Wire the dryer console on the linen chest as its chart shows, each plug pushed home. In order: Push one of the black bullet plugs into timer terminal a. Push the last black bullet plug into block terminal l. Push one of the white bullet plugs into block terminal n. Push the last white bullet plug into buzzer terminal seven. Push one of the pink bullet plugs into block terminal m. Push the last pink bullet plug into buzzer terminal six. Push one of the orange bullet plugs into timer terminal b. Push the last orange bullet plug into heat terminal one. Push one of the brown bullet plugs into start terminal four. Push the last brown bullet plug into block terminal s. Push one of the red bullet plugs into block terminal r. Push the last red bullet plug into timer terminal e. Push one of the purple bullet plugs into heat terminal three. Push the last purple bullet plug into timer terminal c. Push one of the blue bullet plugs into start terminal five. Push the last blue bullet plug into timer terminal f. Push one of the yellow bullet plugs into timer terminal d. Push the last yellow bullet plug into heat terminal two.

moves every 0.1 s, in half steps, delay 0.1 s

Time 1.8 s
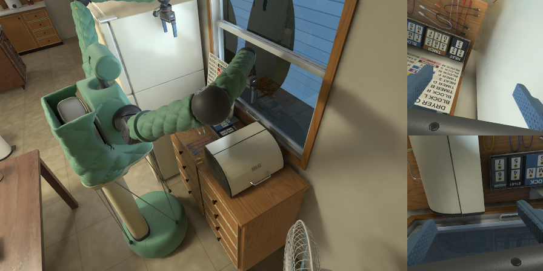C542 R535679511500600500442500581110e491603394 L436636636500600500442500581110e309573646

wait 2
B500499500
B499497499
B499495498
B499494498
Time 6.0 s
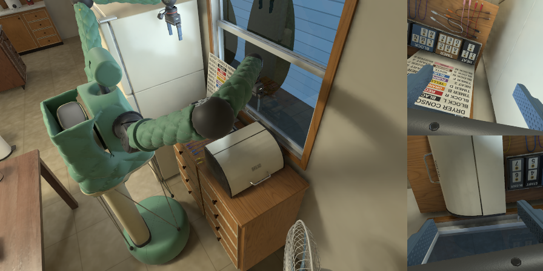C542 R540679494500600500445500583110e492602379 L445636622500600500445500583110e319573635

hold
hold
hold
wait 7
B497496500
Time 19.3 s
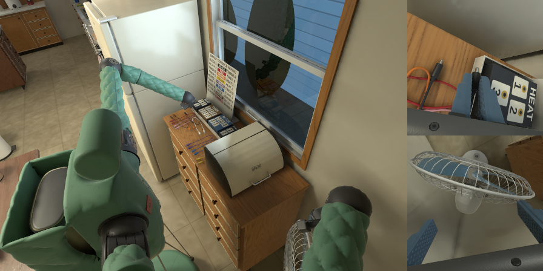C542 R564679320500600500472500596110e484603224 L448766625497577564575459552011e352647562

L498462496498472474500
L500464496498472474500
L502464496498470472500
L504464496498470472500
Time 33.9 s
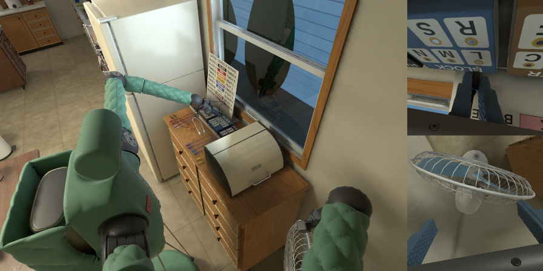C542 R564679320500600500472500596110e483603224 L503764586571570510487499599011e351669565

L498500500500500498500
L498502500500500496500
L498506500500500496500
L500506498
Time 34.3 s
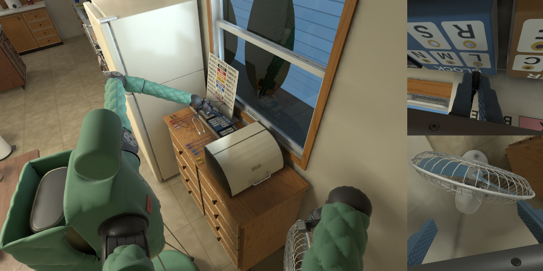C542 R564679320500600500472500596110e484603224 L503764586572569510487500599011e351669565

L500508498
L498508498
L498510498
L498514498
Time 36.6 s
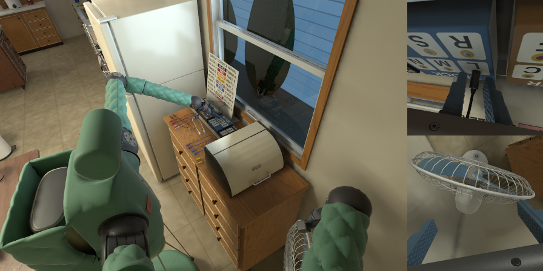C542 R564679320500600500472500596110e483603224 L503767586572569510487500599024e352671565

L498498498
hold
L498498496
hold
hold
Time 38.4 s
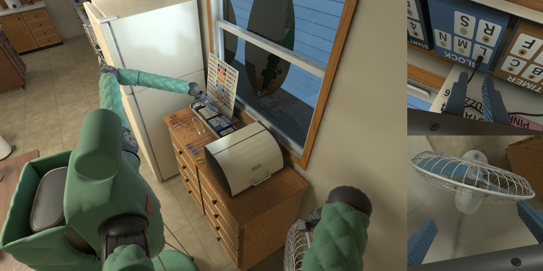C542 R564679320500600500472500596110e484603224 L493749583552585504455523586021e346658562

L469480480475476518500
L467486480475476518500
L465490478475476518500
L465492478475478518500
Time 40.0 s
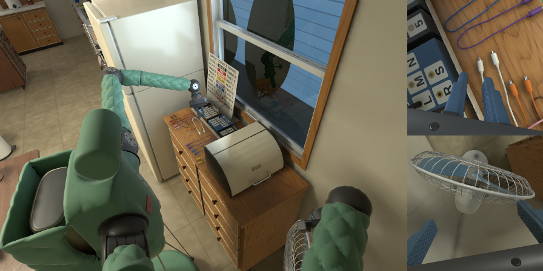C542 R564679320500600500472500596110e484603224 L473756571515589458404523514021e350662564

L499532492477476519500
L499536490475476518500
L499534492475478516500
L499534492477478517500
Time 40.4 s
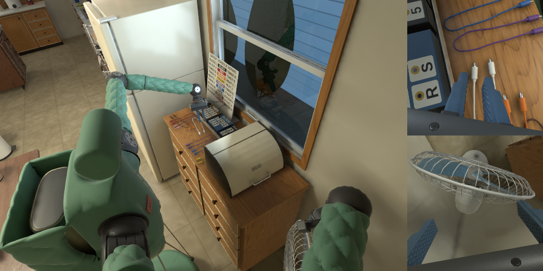C542 R564679320500600500472500596110e483603224 L473764570512582444401511494021e354671566

L501532492483484513500
L501528492492492505500
L499518492498498502500
L498504496
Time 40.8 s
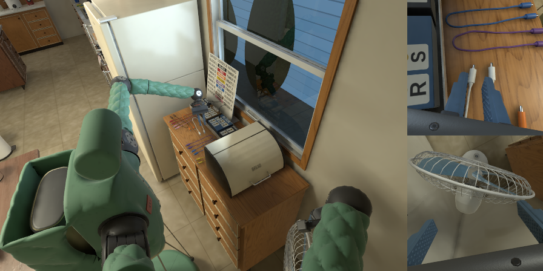C542 R564679320500600500472500596110e483603224 L473772569512576436402500482021e357679566

hold
hold
L498496498
hold
hold
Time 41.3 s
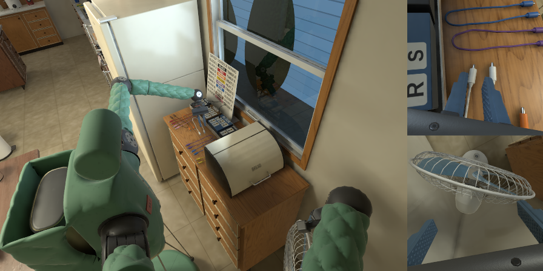C542 R564679320500600500472500596110e483603224 L473773569512576436402500482021e357679567

L498494498
hold
hold
hold
L501510492500498500497
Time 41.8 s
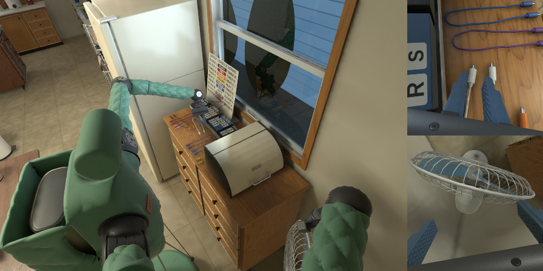C542 R564679320500600500472500596110e483603224 L473772569512576436402500482021e357679567

L503524486
L503532482
L503530484
L503524486
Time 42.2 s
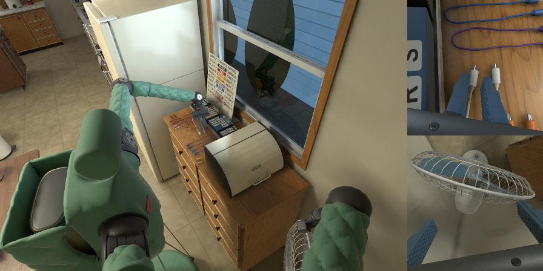C542 R564679320500600500472500596110e483603224 L474778567512576436402500481018e357681567

L501514490
L498506494
hold
hold
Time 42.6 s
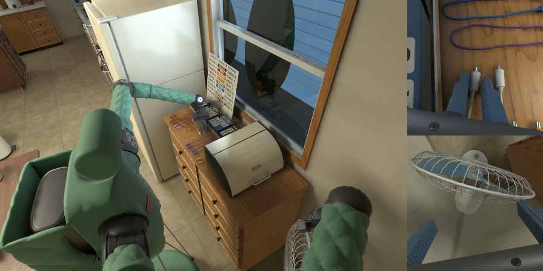C542 R564679320500600500472500596110e483603224 L474781565512576436402500481018e358684567

L498496498500500500482
hold
hold
hold
hold
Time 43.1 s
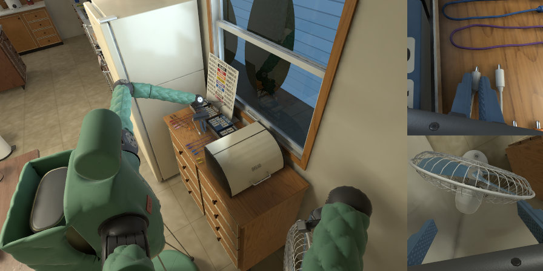C542 R564679320500600500472500596110e483603224 L474781565512576436402500481011e358684567

hold
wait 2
L498478498506500498500
L498458498512502499500
L498444498524504500500
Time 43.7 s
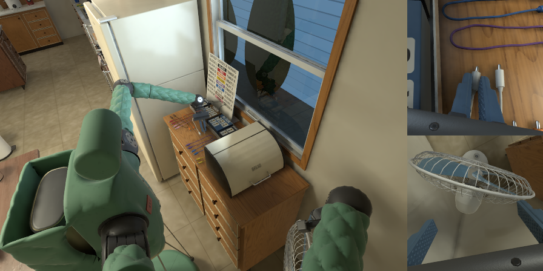C542 R564679320500600500472500596110e483603224 L474780565513576437402500481010e358683567

L498446496534508500500
L500442498540508501500
L502446498540508501500
L508448499540508499500
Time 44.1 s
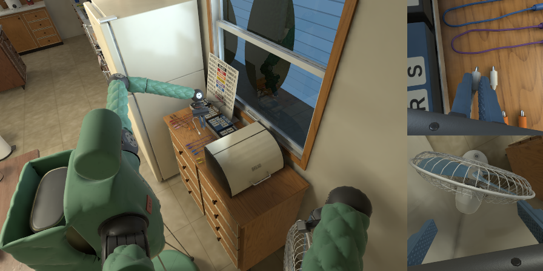C542 R564679320500600500472500596110e483603224 L474771565511586451401504485010e354672566

L514448499540508499500
L520452499538508500500
L526454500538508500500
L534462500540508501500
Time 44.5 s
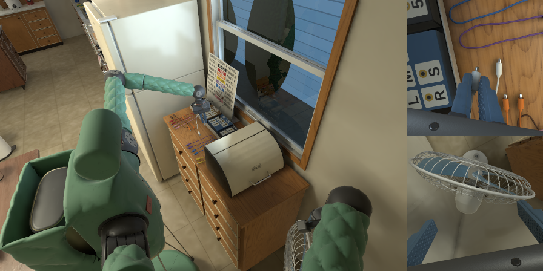C542 R564679320500600500472500596110e484603224 L477760565509597479401507493010e352667565

L538468498540508499500
L544476499540508499500
L546480501540508501500
L548488501540508501500
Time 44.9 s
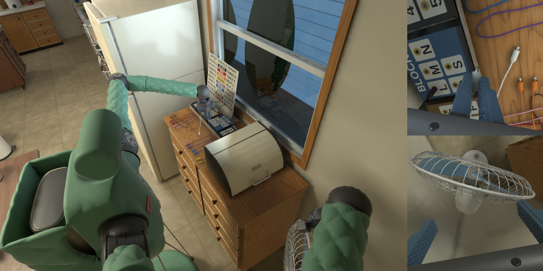C542 R564679320500600500472500596110e484603224 L485754566509599507400509501010e356674566

L548492501540508501500e558596506
L548494499540508499500e562590502
L550494499540508499500e564586500
L550498499540508501500
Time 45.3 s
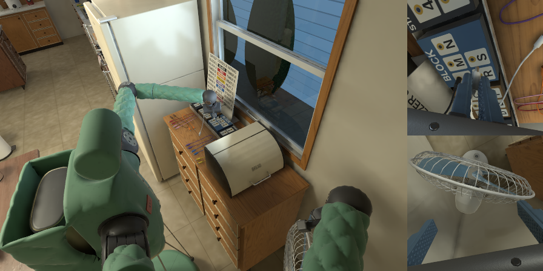C542 R564679320500600500472500596110e484602224 L495752566510594533401507509010e365691568

L550502499540508501500
L550508499542508501500
L546514501542508499500
L536526500538508500500
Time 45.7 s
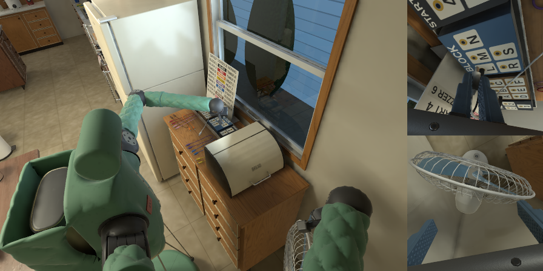C542 R564679320500600500472500596110e483603224 L506753567512581557401504516010e377705567

L526536502534508500500
L514538499520504499500
L504532498
L498520498502500500500
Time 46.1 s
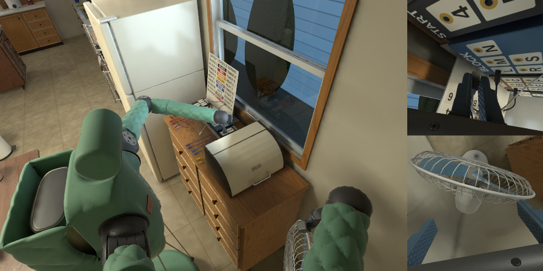C542 R564679320500600500472500596110e483603224 L512760567516566573402500521010e383715565

L496510498
hold
hold
hold
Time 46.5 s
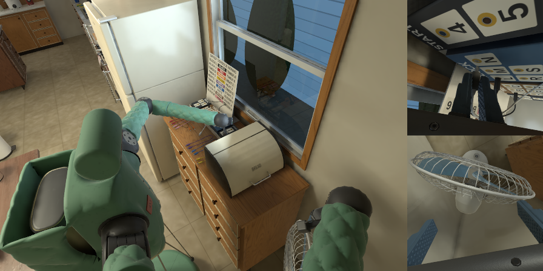C542 R564679320500600500472500596110e483603224 L512763567516566574402500521010e383716564

hold
L500500498504500498500
L502504498508500499500
L502508498508500501500
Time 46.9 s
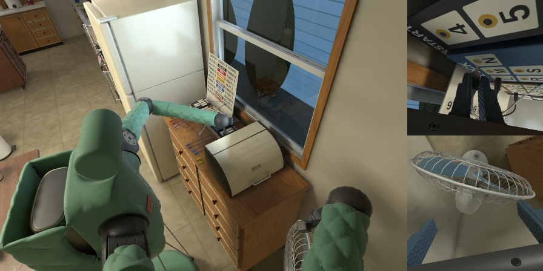C542 R564679320500600500472500596110e483603224 L513764567516564575402500521010e383717564

L500508498
L498508498
L498508498
L498512500
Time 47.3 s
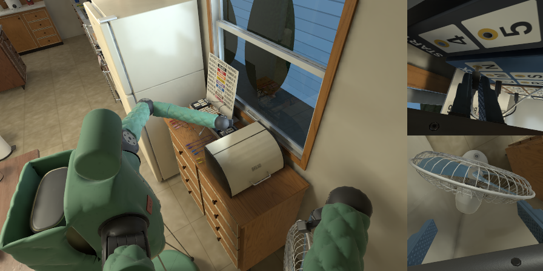C542 R564679320500600500472500596110e483603224 L513766567516562577402499521010e384719564

L498514500
L498516500
L498520500
hold
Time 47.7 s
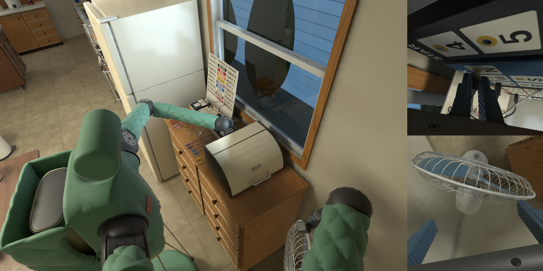C542 R564679320500600500472500596110e484603224 L513767567516561577402499521010e385719563

hold
hold
L498504500
L498496500
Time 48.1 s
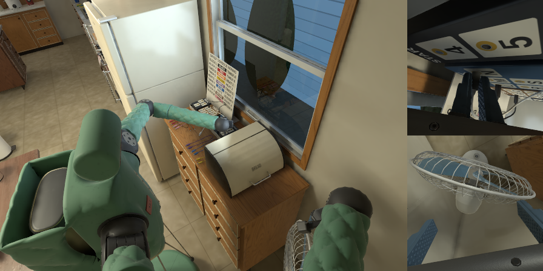C542 R564679320500600500472500596110e484603224 L513767567516561578402499521010e385720563

hold
hold
hold
hold
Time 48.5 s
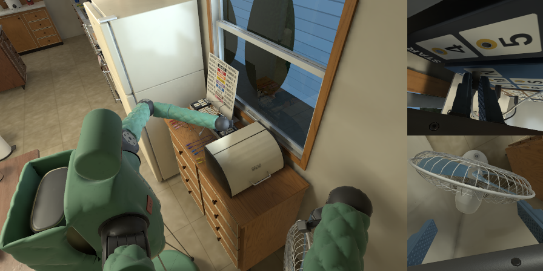C542 R564679320500600500472500596110e484603224 L513767567515563577402499521010e385720563

L498494498500500498514
hold
hold
L498496498
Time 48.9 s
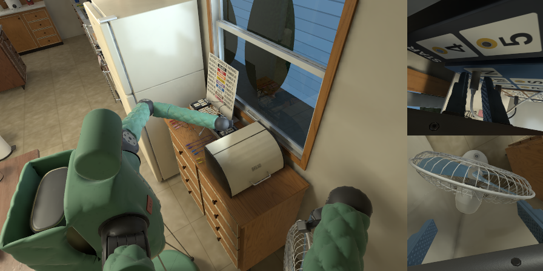C542 R564679320500600500472500596110e483603224 L513767567516563576402500521024e384719563

hold
hold
L495480484
L492462469498502502500
L488444461488504505500e506482506
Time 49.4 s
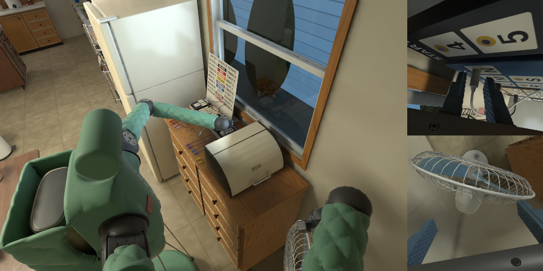C542 R564679320500600500472500596110e483603224 L513765565516563576402500521024e384719563

L484436463475506508500e503470508
L480430473467506512500e493460512
L473432484463508514500
L462440496461508516500
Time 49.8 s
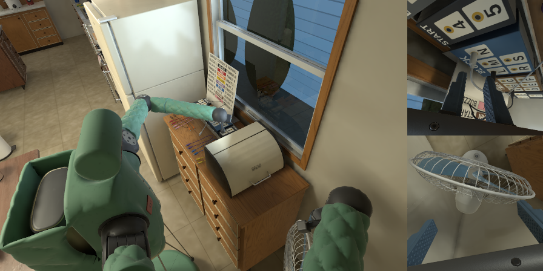C542 R564679320500600500472500596110e483603224 L509753559514575564403497525024e382712565

L448452501461508516500
L435472506463508514500
L428488505463508514500
L425504507461508516500
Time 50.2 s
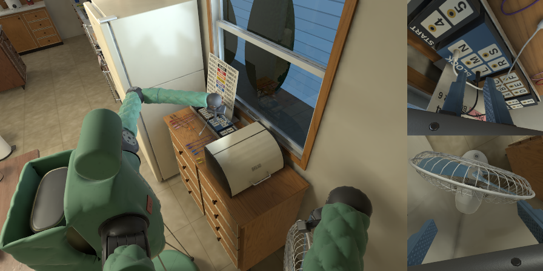C542 R564679320500600500472500596110e483603224 L499746560509591541405495532024e373699568

L430512506461508514500
L432522506461508514500
L432528506461508516500
L436532504461508516500
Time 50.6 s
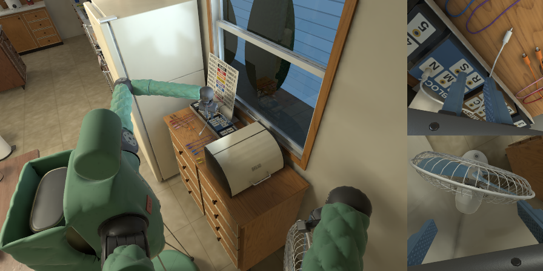C542 R564679320500600500472500596110e484603224 L485749561501599516408495539024e360682567

L438534504461508514500
L444540502463508514500
L450548501463508514500
L462554500463506514500
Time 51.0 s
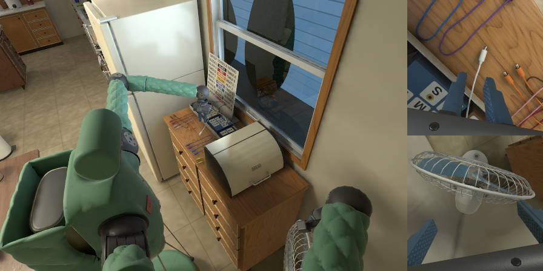C542 R564679320500600500472500596110e484603224 L473758562491599489411497546024e355673566

L474556496465506514500
L484552493475506510500
L494538494
L496520496498500502500
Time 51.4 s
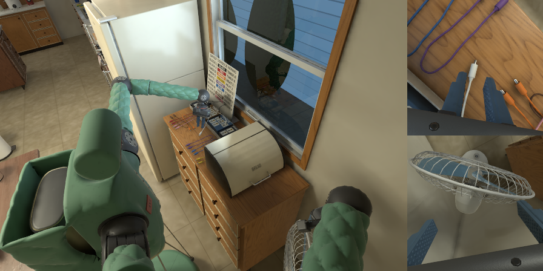C542 R564679320500600500472500596110e484603224 L468769562482593469413500550024e357679567

L496504496500500500500
hold
hold
L500512496492502505500
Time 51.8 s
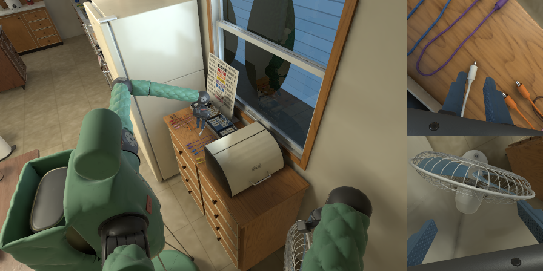C542 R564679320500600500472500596110e483603224 L468771562482593469413500550024e358680567

L502526494481506513500
L501538492477508515500
L497536490479506513500
L493528490
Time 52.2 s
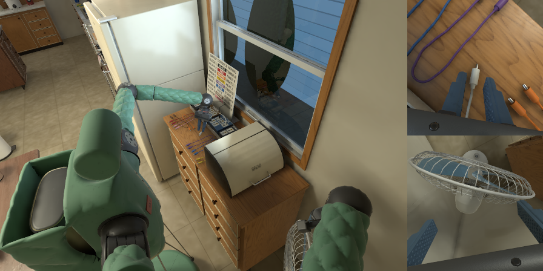C542 R564679320500600500472500596110e484603224 L468777561473587458415500553024e362690567

L493518490496502502500
hold
hold
hold
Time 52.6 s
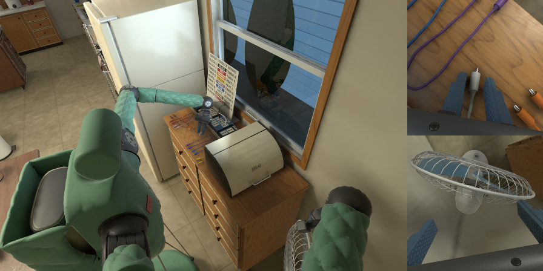C542 R564679320500600500472500596110e483603224 L467781560471585455416500554024e364694567

L500498500502500500476
hold
L498498498500500500500
L498496496
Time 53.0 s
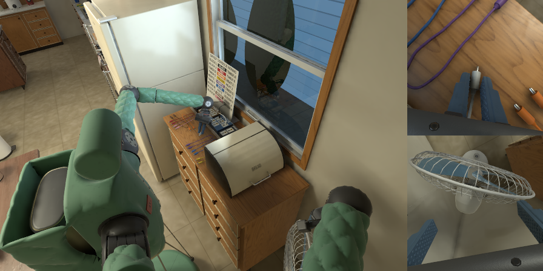C542 R564679320500600500472500596110e484603224 L468781560471585456416500554011e364694567

hold
hold
hold
hold
L498476498504500496500
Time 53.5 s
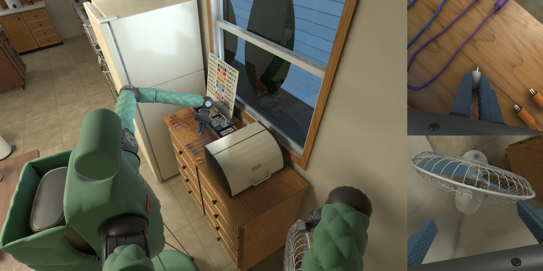C542 R564679320500600500472500596110e483603224 L468781560471585456416500554010e364694567

L498452498508502493500
L498430500515506485500
L498420496521510477500
L502414496526510474500
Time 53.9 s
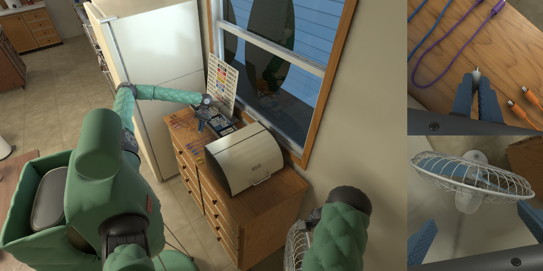C542 R564679320500600500472500596110e483603224 L468774560475589461417501556010e361687567

L508414493528510474500
L521422485528510474500
L535430478526510474500
L550446471526510472500
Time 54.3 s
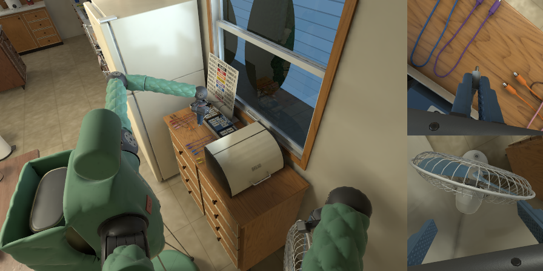C542 R564679320500600500472500596110e483603224 L470757558490598481422504563010e353669565

L562460466526510472500
L569474460528510472500
L571486458528510474500
L571490456528510472500
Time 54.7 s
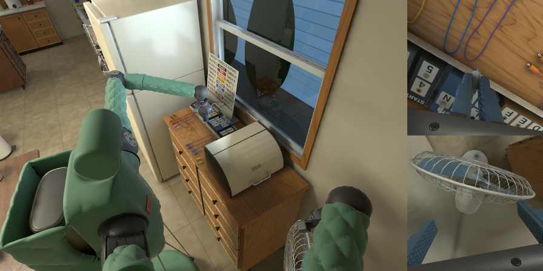C542 R564679320500600500472500596110e484603224 L482749552509600500428507569010e354669566

L573492456528510472500
L573492458528510472500
L573494458528510472500
L573498456528510472500
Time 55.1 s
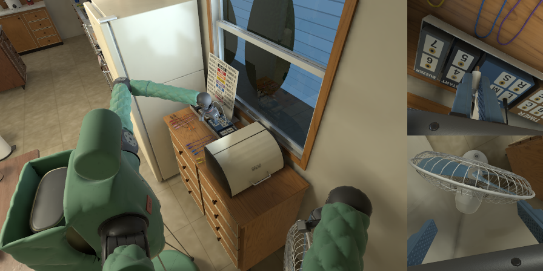C542 R564679320500600500472500596110e484603224 L497747544528594517435506575010e360682567

L573504456528510472500e558592500
L569518460528510472500
L560532466528510472500
L540550474526510476500
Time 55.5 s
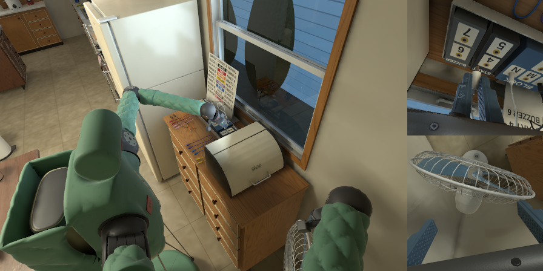C542 R564679320500600500472500596110e484603224 L512749536547582531441503581010e370698567

L519556485521508481500
L506552494513504489500
L500538498
L498520500
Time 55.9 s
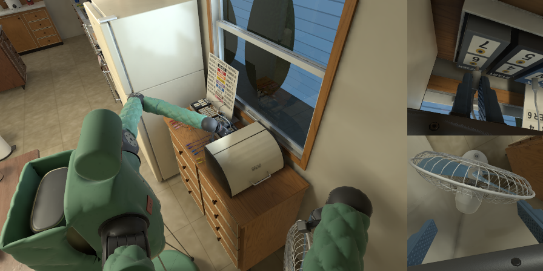C542 R564679320500600500472500596110e483603224 L518760532560570540445499584010e373709566

L498510498
hold
hold
hold
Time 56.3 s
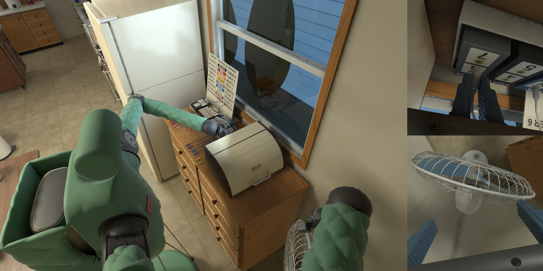C542 R564679320500600500472500596110e483603224 L518763532560570540445499584010e373710565

L496500498498500496500
L496504498
L496506500
L498508500500500498500
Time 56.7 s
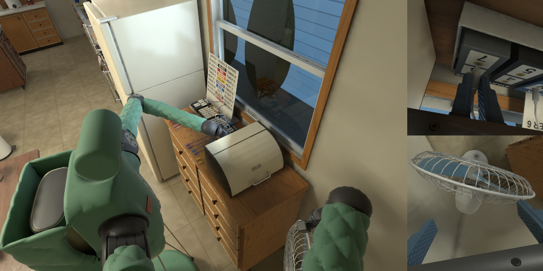C542 R564679320500600500472500596110e483603224 L518764532561569539445500584010e372710565

L498508500
L498510498
L498512498
L498514498
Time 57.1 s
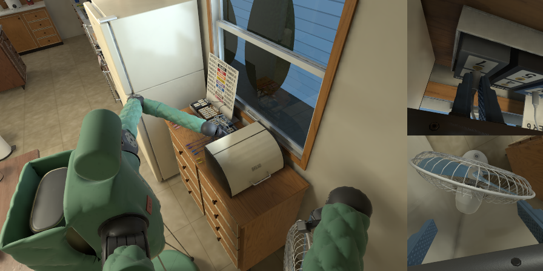C542 R564679320500600500472500596110e484603224 L518766533562568540445501584010e371711565

L498516498
L498520498
hold
hold
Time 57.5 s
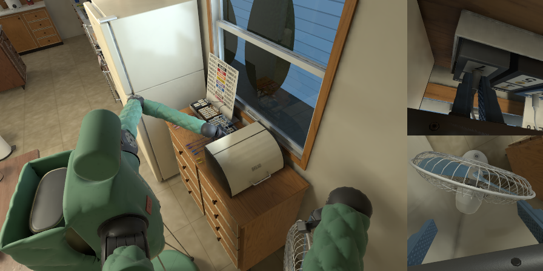C542 R564679320500600500472500596110e484603224 L518767533562567540445501584010e371712565

L498512498
hold
L498510498
L498504498
L498498498
L498496498
